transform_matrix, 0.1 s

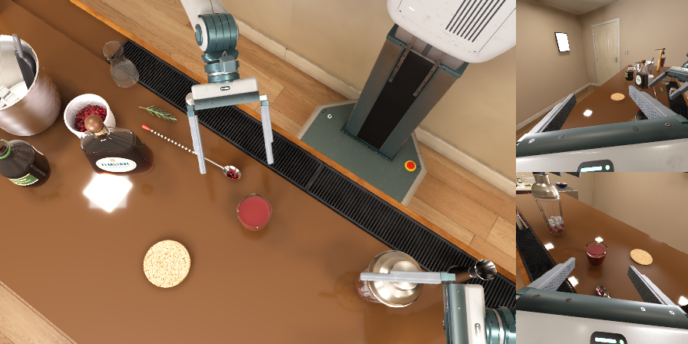R 573 -194 106, 62 60 -50, 69 -73 -3, 128. L 707 163 239, 51 -85 -14, -85 -52 5, 128. Camera 810 15 961, -27 -18 -95, -57 82 1
right matrix: 0.381 0.686 0.620 0.573 0.327 -0.727 0.603 -0.194 0.865 -0.027 -0.502 0.106; gripper: 0.128
left matrix: 0.114 -0.850 0.515 0.707 -0.089 -0.525 -0.847 0.163 0.990 0.051 -0.135 0.239; gripper: 0.128

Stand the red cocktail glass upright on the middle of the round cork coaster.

right matrix: 0.374 0.686 0.624 0.566 0.339 -0.727 0.596 -0.190 0.863 -0.011 -0.505 0.091
left matrix: 0.113 -0.850 0.514 0.707 -0.089 -0.524 -0.847 0.163 0.990 0.050 -0.134 0.239
